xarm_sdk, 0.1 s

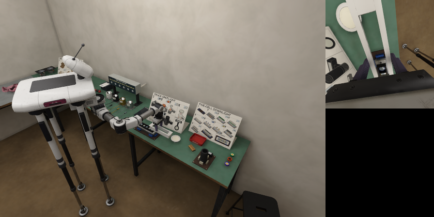R 697 -250 135, -2 0 -100, -87 -49 1, 58. Base. Camera 198 -1441 1247, 34 75 -57, 91 -41 0
arm.set_servo_cartesian([697.2, -250.0, 134.5, 179.2, 0.4, -60.8])
arm.set_gripper_position(449)
base.move(0.0, 0.0, 0.0)

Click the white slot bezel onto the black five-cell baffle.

arm.set_servo_cartesian([678.1, -197.5, 135.5, 179.3, 0.4, -60.4])
arm.set_gripper_position(372)
